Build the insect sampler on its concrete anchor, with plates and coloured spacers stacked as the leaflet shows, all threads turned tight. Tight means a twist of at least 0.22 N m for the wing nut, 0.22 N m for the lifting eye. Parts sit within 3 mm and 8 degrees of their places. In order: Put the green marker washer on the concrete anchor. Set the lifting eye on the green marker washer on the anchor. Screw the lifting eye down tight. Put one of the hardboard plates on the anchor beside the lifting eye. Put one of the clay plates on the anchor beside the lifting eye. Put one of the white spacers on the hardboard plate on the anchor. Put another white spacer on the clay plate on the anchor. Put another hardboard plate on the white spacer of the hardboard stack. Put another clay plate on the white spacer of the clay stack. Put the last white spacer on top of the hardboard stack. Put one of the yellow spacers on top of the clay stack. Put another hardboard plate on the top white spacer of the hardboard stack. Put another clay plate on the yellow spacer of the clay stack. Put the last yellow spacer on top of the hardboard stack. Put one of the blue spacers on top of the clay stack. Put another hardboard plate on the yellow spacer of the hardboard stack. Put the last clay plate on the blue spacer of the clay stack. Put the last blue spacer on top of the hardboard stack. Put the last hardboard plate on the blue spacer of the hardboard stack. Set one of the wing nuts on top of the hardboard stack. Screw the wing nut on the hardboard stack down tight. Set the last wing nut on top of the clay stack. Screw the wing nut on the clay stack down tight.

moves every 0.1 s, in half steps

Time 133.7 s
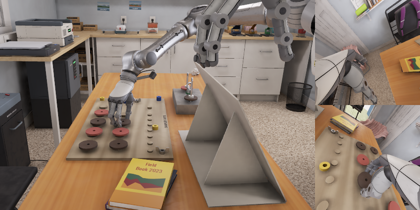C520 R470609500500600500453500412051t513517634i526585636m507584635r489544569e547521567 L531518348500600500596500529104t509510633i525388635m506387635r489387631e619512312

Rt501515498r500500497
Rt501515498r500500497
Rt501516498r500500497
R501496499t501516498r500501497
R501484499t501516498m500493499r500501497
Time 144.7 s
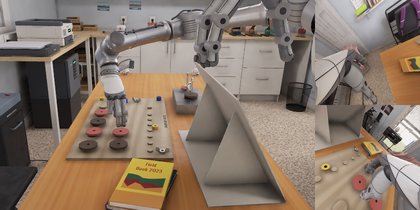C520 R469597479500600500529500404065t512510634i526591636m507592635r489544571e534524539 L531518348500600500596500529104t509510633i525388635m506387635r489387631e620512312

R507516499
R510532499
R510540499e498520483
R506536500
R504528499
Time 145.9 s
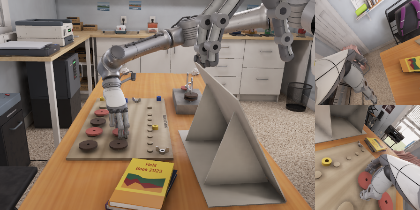C520 R470609479500600500529500404062t512511634i526590636m507590635r489544571e534530536 L531518348500600500596500529104t509510633i525388635m506387635r489387631e620512312

Rt502510500i500490500m500490500
Rt502510500i500489500m500489500
Rt500502500i499499500m500500499
Rt500508499i499499499m500499499r500500498
Rt501515498i499497499m500497498r500500497
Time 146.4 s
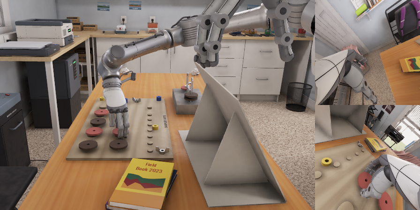C520 R470609479500600500529500404052t513515635i526583636m507584635r489544571e534530536 L531518348500600500596500529104t509510633i525388635m506387635r489387631e620512312

Rt501515498i499494499m500494499r500500497
Rt501515498i499491499m500491499r500500497
Rt501515498i499490499r500500497
Rt501515498r500500497
Rt501515498i499491499r500501497
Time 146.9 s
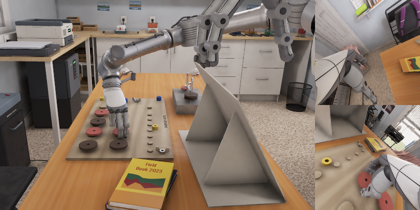C520 R470609479500600500529500404050t513517634i526583636m507583636r489544566e534530536 L531518348500600500596500529104t509510633i525388635m506387635r489387631e620512312

R503496500t501515498r500501497
R503486500t501515498i499492499r500501497
R503470500t501515498r500501497
R504450504t501515498
R511438512500496500500t501515498r500501499
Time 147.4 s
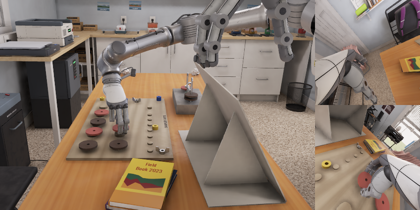C520 R470603479500600500529500404050t513517634i526583636m507583636r489545561e534527539 L531518348500600500596500529104t509510633i525388635m506387635r489387631e620512312

R527438538500490500500t501515498r500501499e509462546
R546446564500482500500t501515498e516462564
R558454580500478500500t500515498
R562458585499476499500t500515498m499492498
R560460586500476497500t500515498
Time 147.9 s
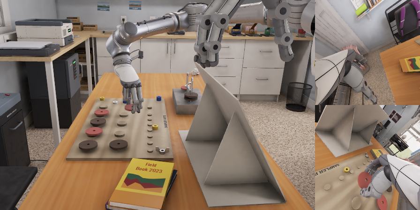C520 R481590494499600500543501410050t513517634i526583636m507583636r489546560e541517558 L531518348500600500596500529104t509510633i525388635m506387635r489387631e619512312

R559462584500476497500t500515498
R560462583500478497500t500515498e537468558
R562460585500478497500t500515498e539464557
R562460585500476497500t500515498e539466551
R562462585500476497500t500515498
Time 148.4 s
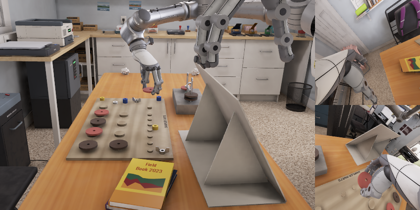C520 R496580516499600500561501421050t513517634i526583636m506583636r489546560e552508575 L531519348500600500596500529104t509510633i525388635m506387635r489387631e619513312

R559462584500476497500t500515498
R562468585500476497500t500515498
R563470586501476499500t500515498
R564474587501476499500t500515498
R563478589500474497500t500515498
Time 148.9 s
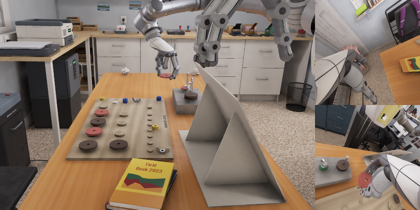C520 R512572538499600500576501435050t513517634i526583636m506583636r489546560e566499588 L531518348500600500596500529104t509510633i525388635m506387635r489387631e619512312

R563482589500474497500t500515498m501492498
R563486589501476499500t499515497
R564490587501476499500t499515497
R566494589501474499500t499516497
R564498587501474499500t499516498
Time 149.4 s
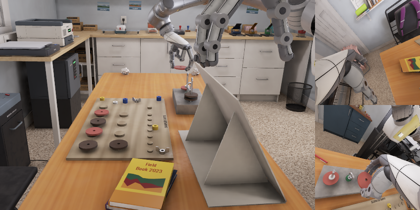C520 R528569562499600499589501454050t513517634i526583636m507583636r489546560e581491596 L531518348500600500596500529104t509510633i525388635m506387635r489387631e619512312

R559500582501478499500t499516498
R552504571500480497500t499516498
R539504554501484499500t499516498
R527504535501490499500t499516498
R515500516t499516498
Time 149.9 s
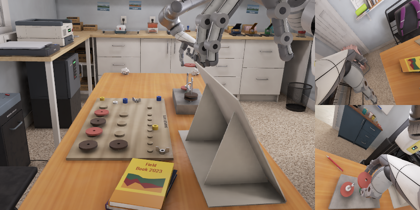C520 R539570578500600499595500468050t513517634i526583636m507583636r489546560e590484599 L531518348500600500596500529104t509510633i525388635m506387635r489387631e619513312

Rt499516498
Rt499516498
R501498499t499516498
Rt499516497
Rt499516497
Rt499516497
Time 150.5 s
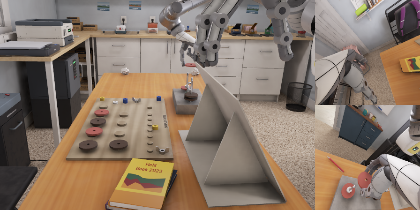C520 R539570579500600500595500469050t513517634i526583636m507583636r489546560e590484599 L531518348500600500596500529104t509510633i525388635m506387635r489387631e619512312

Rt499516498
Rt499515498
Rt499515498
Rt499516498
Rt499516498
Rt499516498
Rt499516498
Rt499516498
Rt499516498
Rt499516498
Rt499516497
R498502504t499516497
R494510514t499516498
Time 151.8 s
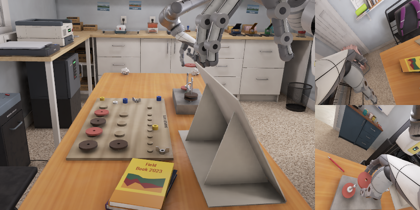C520 R539571579500600500595500469050t513517634i526583636m507583636r489546560e590485599 L531518348500600500596500529104t509510633i525388635m506387635r489387631e619512312

R491518519t499516498
R489522521t499516498
R492524515t499516498
R498522507t499516498
R501518501t499516498
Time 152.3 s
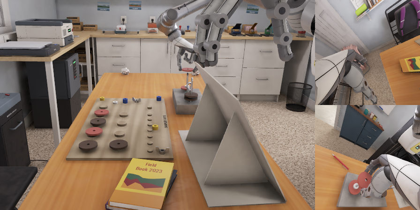C520 R536577583500600499595500469050t513517634i526583636m507583636r489546560e587488599 L531518348500600500596500529104t509510633i525388635m506387635r489387631e619512312

R503514497t499516498
R503510497t499516497
R503508500t499516497
R503504500t499516497e492500497
Rt499516498m499492498
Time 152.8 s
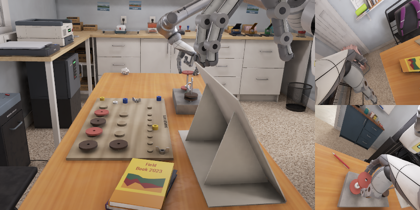C520 R537580583500600500595500469050t513517634i526583636m507583636r489546560e586490598 L531518348500600500596500529104t509510633i525388635m506387635r489387631e619512312

Rt499516498
Rt499516498
R501498499t499516498
R501504499t499516498
R501512499t499516498
R503524500t499516498
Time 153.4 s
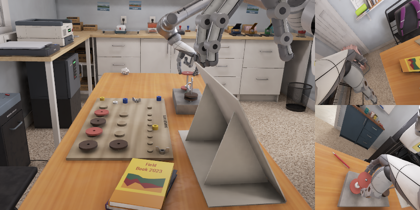C520 R536581583500600500595500469050t513517634i526583636m506583635r489546560e586490598 L531518348500600500596500529104t509510633i525388635m506387635r489387631e619512312

R503538500t498516497
R503548497t498516497
R503554497t498516497
R503544500t498516498
R501528499t498515498
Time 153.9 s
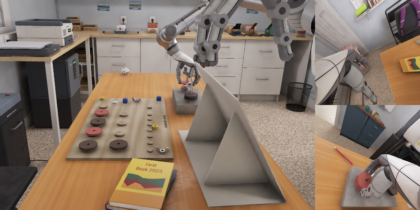C520 R537594583500600500595499469050t513517634i526583636m506583635r489546560e582496598 L531518348500600500596500529104t509510633i525388635m506387635r489387631e619512312

R501512499t499508499i500496500m500496499
Rt500501500i500501500m500500501
Rt500499500m500501500
Ri500501500
Rt500499500i500501500m500501500
